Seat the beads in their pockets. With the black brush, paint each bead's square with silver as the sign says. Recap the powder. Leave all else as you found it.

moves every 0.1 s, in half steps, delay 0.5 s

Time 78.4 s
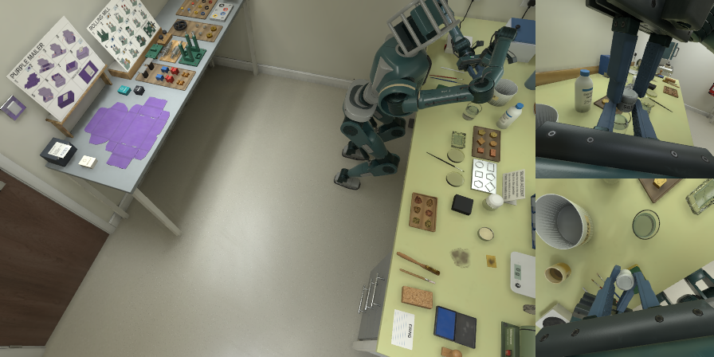C563 R736803535500600500416500445035e695757472 L736806531510506401400500490024e713792659

R500500500502568501500
R500500500500538500500
hold
R500500500500502500500
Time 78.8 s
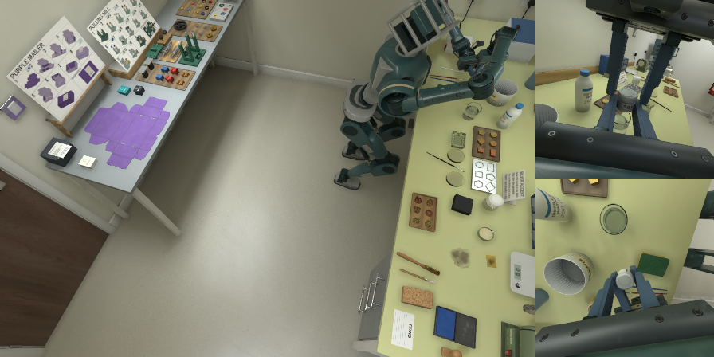C563 R736803535500600500403500523035e693752473 L736806531510506401400500490024e713792659

R500500500500500500465
hold
hold
hold
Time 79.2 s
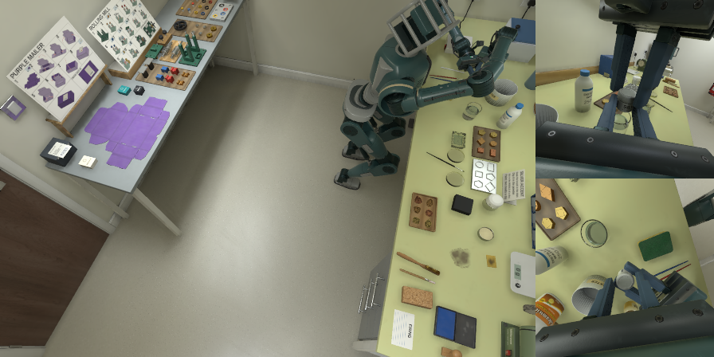C563 R736803535500600500421500561035e692751473 L736806531510506401400500490024e713792659

R500500500500496500500
R500500500500474500500e500500500
R500500500500446500500
R500500500500422500500
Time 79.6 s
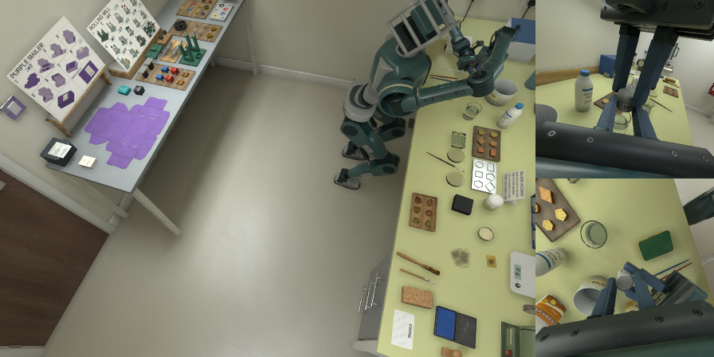C563 R736803535500600500421500561028e692751473 L736805531510506401400500490024e713792659

R500500500499406502500
R500500500499398502500
R500500500499396502500
R500500500499396502500
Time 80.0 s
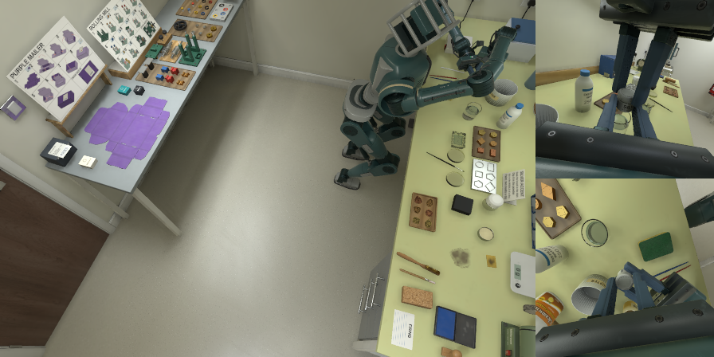C563 R736803535500600500413500549027e693751473 L736805531510506401401500490024e713792659

R500500500499396502500e507514498
R500500500499396502500
R500498500499396502500
R500500500499398502500
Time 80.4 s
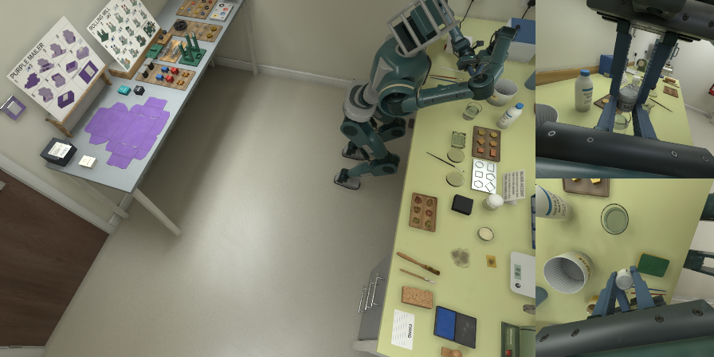C563 R736803535500600500402500481027e695756472 L736805531510506401401500490024e713792659

R500500500499396502500
R500500500499396502500
R500500500499398502500
R500500500500414500500
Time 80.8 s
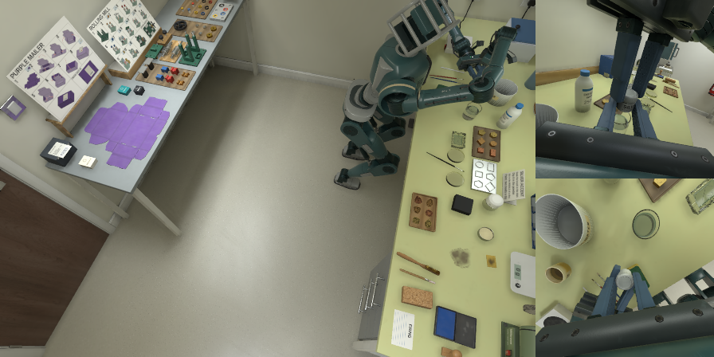C563 R736802535500600500444500417027e697760472 L736805531510506401400500490024e713792659

R500498500500432500500
R500496500497462500500
R500494500
R500494500500500500500
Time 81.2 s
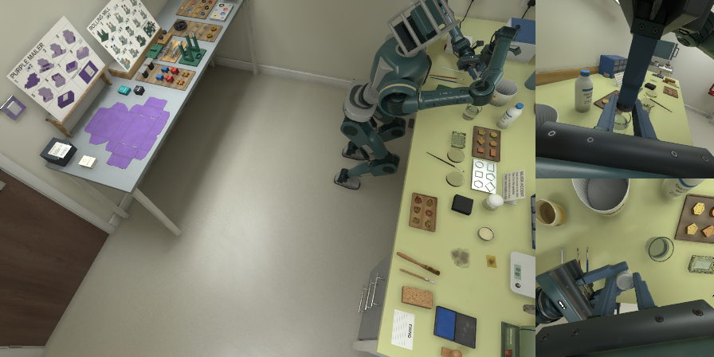C563 R736802535500600500518500402027e698764472 L736805531510505401401500490024e713792659

hold
hold
hold
R500488500
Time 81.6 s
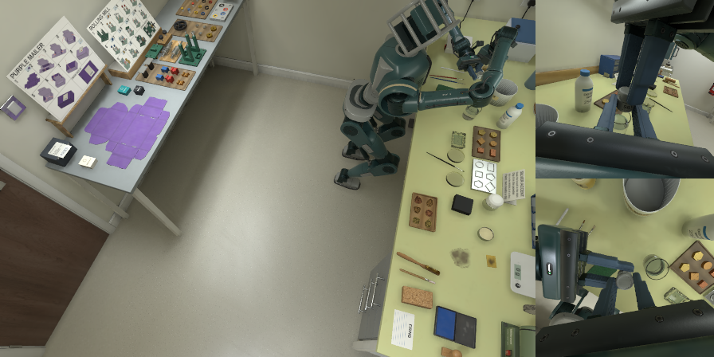C563 R736802535500600500556500417027e699765472 L736806531510506401400500490024e713792659

R497478495500502500500
R482478478500510500500e483476473
R465486454500520500500e470466445
R451494433500530500500e462474423
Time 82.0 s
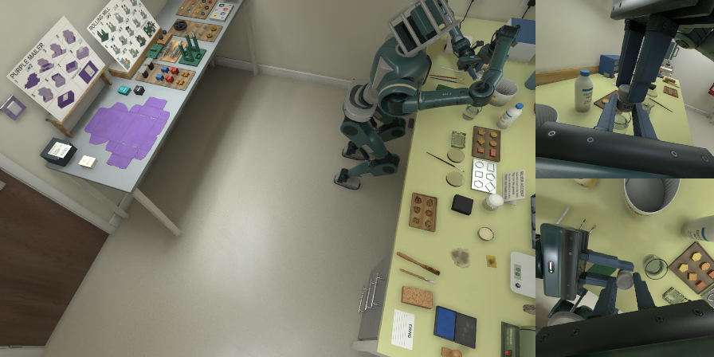C563 R736801535500600500556500417027e699764472 L736805531510506401400500490024e713792659

R444502422500536500500e457490412
R447514425502536501500e457502417
R451526433502536501500
R455538438499538502500
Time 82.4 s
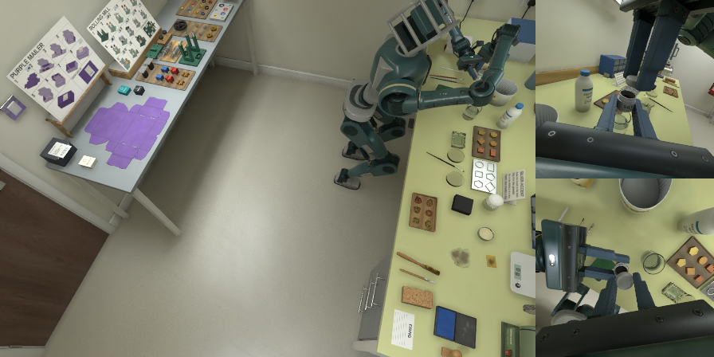C563 R732797530500600500549500413027e695760466 L736806531510506401400500490024e713791659

R459544442499538502500
R461546446500536500500
R461546446500536500500
R460548445500538500500
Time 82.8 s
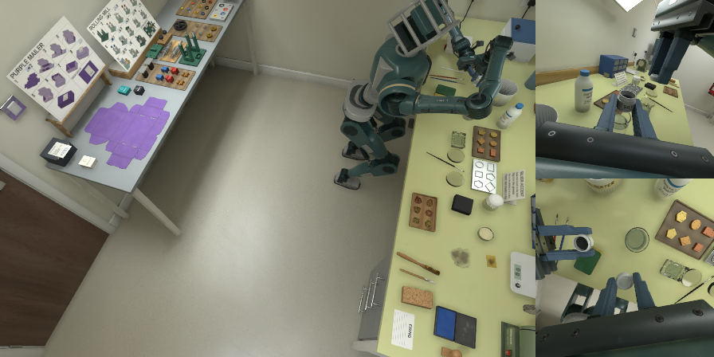C563 R721800514501600501524500403027e686759448 L736806531510506401400500490024e713792659

R461548446502538501500
R461546446500536500500e445518453
R461546446500536500500
R460546445500538500500
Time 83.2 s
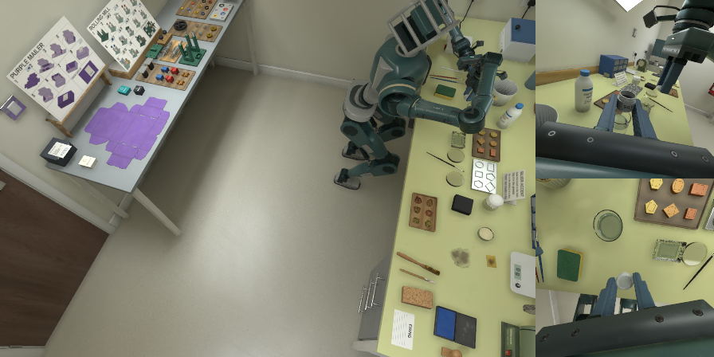C563 R712810501500600500496500400027e677764435 L736805531510506401400500490024e713792659

R461548443500536500500
R461546443500536500500
R461548446499538502500
R463550447499536502500
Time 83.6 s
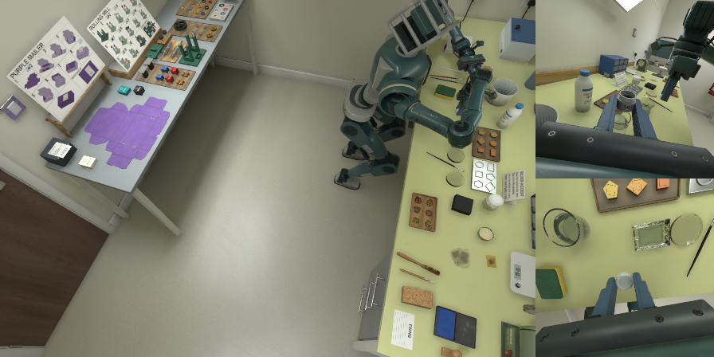C563 R703820489501600500467500406027e664769424 L736805531510506401400500490024e713791659

R465552451500532500500
R476556466500522500500
R487558482500512500500
R495548493500506500500
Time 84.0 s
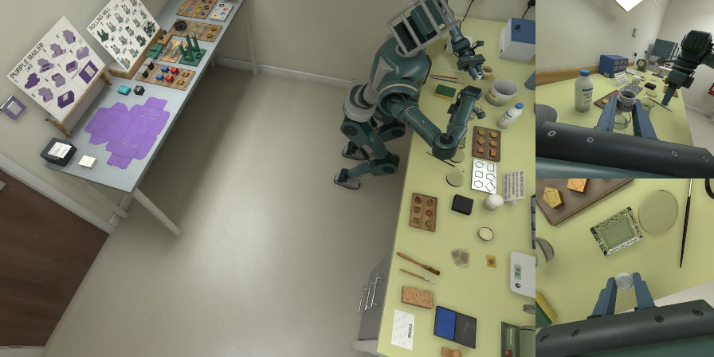C563 R694831477500600500442500419027e650777416 L736805531510506401400500490024e713792659

R500534497
R501518498
hold
hold
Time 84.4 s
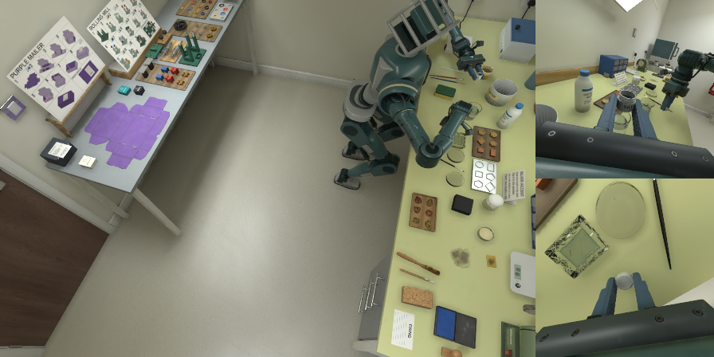C563 R688843470500600500429500430027e639784413 L736805531510506401400500490024e713792659

hold
R500504500
R500508500
R500510500
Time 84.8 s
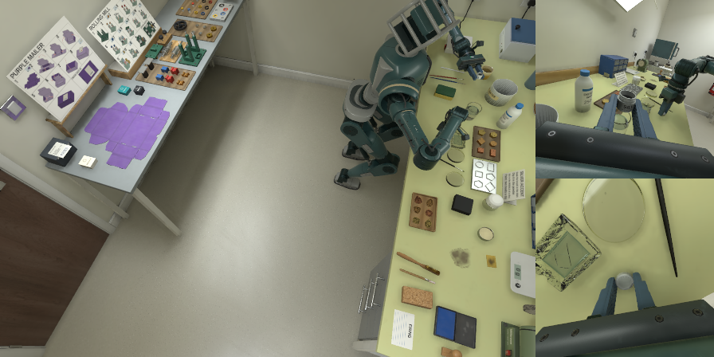C563 R688848469500600500428500431027e639786413 L736805531510506401400500490024e713792659

R500510500
R500510500
R500500500
hold
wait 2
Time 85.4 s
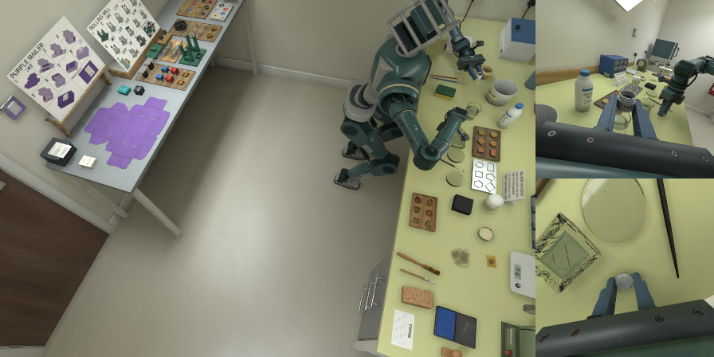C563 R688850469500600500428500431027e639786413 L736806531510506401400500490024e713792659

hold
hold
R500500500500500500510
hold
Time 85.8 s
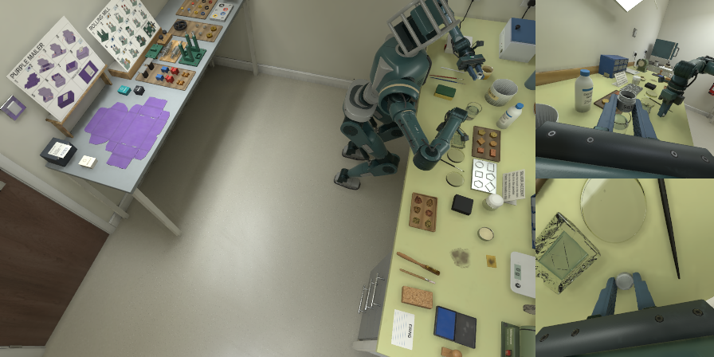C563 R688850469500600500428500431027e639786413 L736806531510506401400500490024e713792659

hold
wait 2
R500490500
R500476500
R500452500
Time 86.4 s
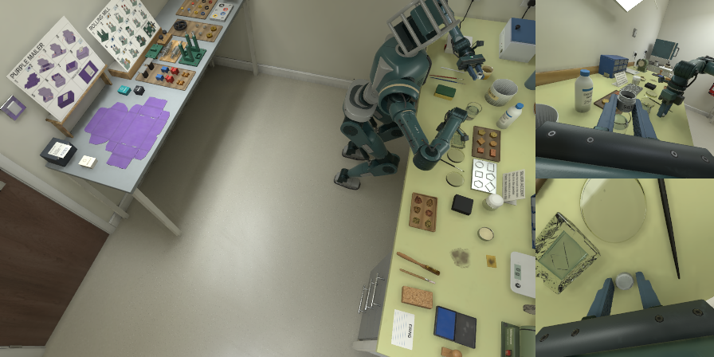C563 R688850469500600500428500431037e639786413 L736805531510506401400500490024e713792659

R502432501500500500503
R528436507500506500500
R561456513500516500500
R586480517499522502500
R601496522500524500500e590482531
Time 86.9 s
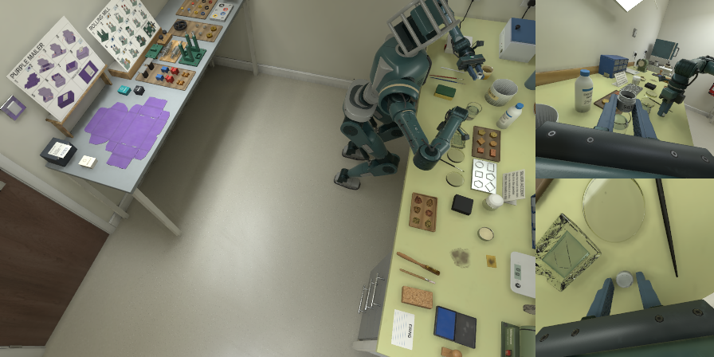C563 R688846469500600500428500431037e639785413 L736805531510506401400500490024e713792659

R602504523500526500500
R603504521500526500500
R602506520501526498500
R602506520500526497500
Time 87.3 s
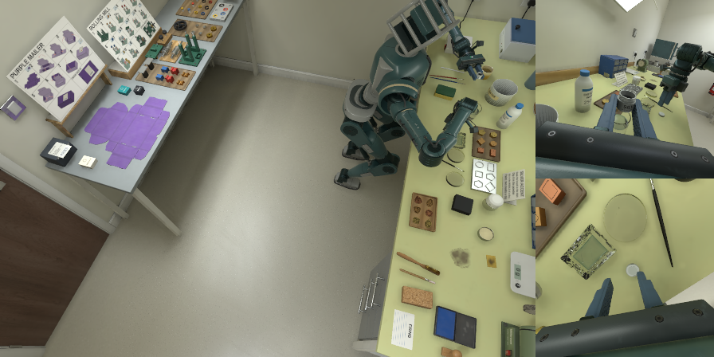C563 R697834471500600500423500437040e650780416 L736805531510506401400500490024e713792659

R595504519498524499500
R586504517500522500500
R565504511501516498500
R541504507500510497500
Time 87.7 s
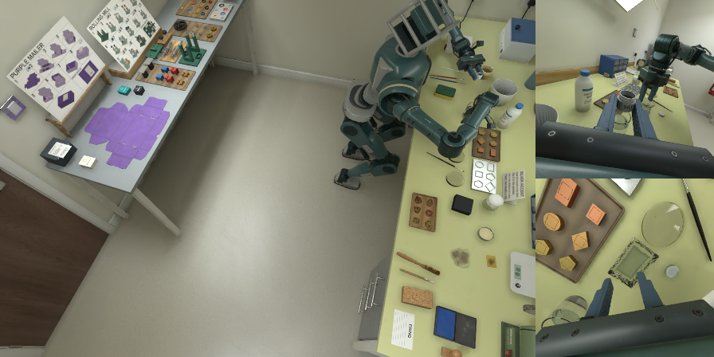C563 R720834476499600500412499453040e668778425 L736806531510506401401500490024e713792659

R522502502
R507502501
hold
hold
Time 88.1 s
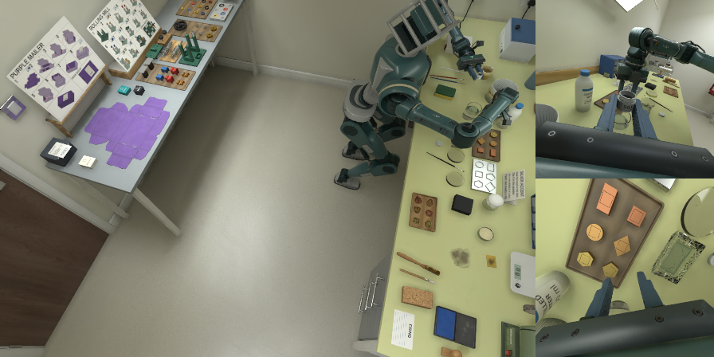C563 R738835480499600500405499467040e679779433 L736806531510506401401500490024e713792659

R500508500
R498518499e498498499
R496532499e498508496
R493540499e499520494
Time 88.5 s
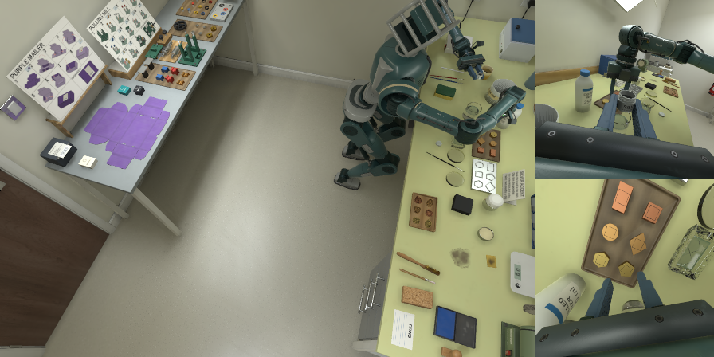C563 R743835481500600500404500472040e683779436 L736806531510506401400500490024e713792659

R494540501e500516497
R497532500e500510500
R499522502e500510500
R500516500
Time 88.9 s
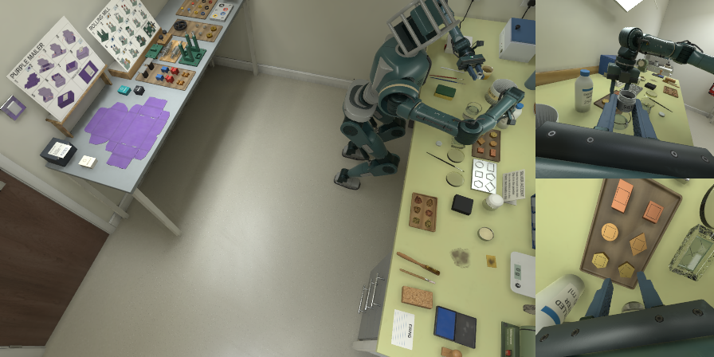C563 R743838481500600500404500472040e683780436 L736805531510506401400500490024e713791659

hold
hold
R500500500500500500496
hold
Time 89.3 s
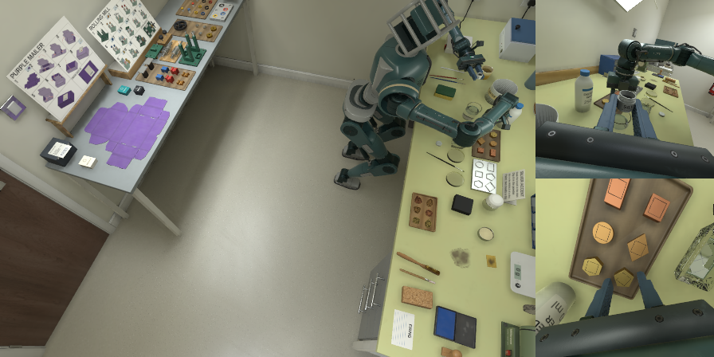C563 R742846481500600500404500472040e683783435 L736806531510506401400500490024e713792659

R500500500500500500496
hold
R500500500500500500496
hold
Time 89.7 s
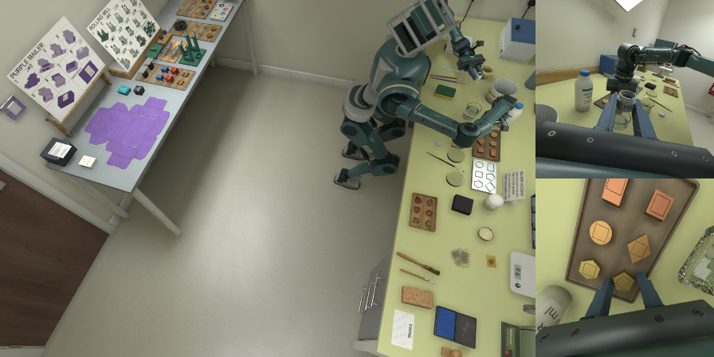C563 R742848481500600500404500472040e683783435 L736805531510506401400500490024e713792659

R500500500500500500496
hold
R500500500500500500496
hold
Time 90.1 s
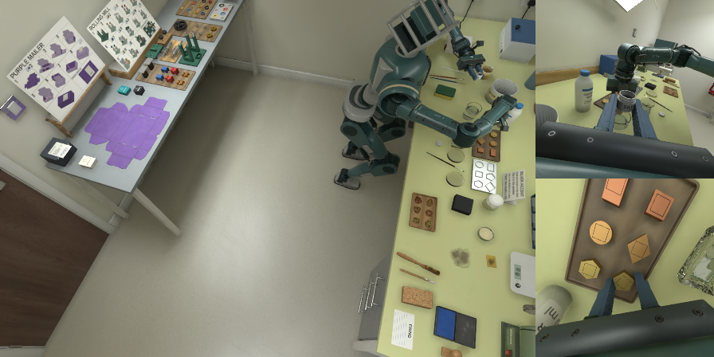C563 R742848481500600500404500472031e683783435 L736805531510506401400500490024e713792659

hold
R500488500500500500505
R500472497
R497454485
R493446464
R490460433
R484484408
R481496395
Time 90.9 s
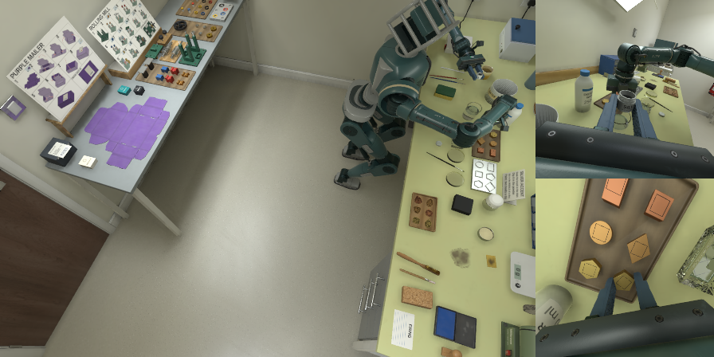C563 R742846481500600500404500472031e682782435 L736806531510506401400500490024e713792659

R481496395
R484496395
R483498397
R481498395e458500476
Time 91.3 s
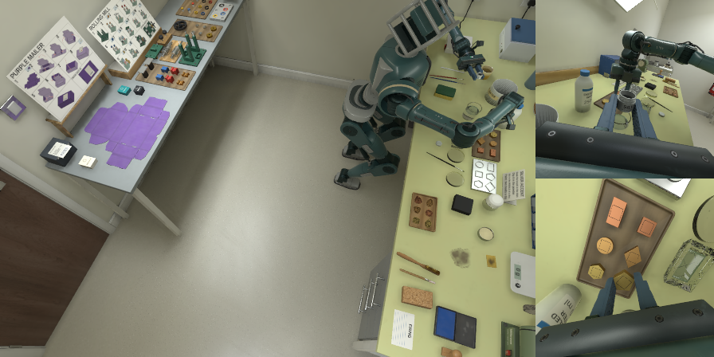C563 R740837470500600500404500472031e675780429 L736806531510506401400500490024e713792659

R483496397e464496481
R485496406
R485498416
R491498441500502500500
